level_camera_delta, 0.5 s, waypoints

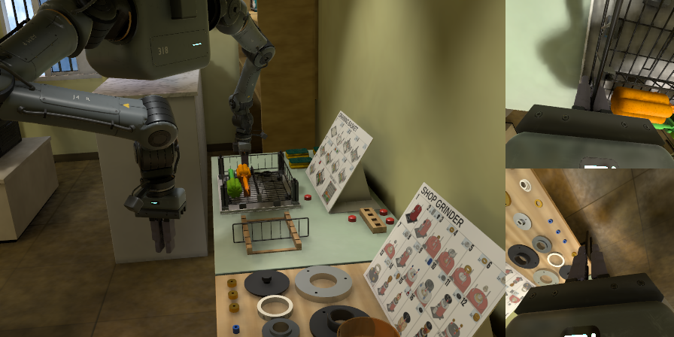R -206 491 912, -1 100 0, -98 -1 19, 12. L -63 697 1946, 0 100 0, 10 0 -100, 8. Base. Camera 742, -2 34 94, 100 4 0

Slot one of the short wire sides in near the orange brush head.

R500500500 L500504501499500500515 B500500500
